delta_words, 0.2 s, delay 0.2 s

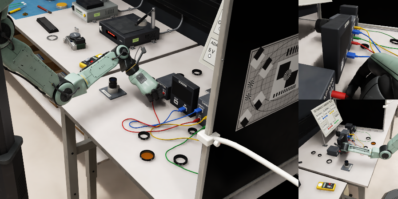R 92 1080 1656, 43 87 26, 52 0 -85, 0, tips 21 45 129, 25 65 132, 8 54 76, -13 52 68. Base. Camera 1098, 3 55 83, 100 -5 0

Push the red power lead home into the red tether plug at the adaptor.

R left 1 near 1 tipaway 0 open 4t501493500i499509499m500498509r500497509 B500500500
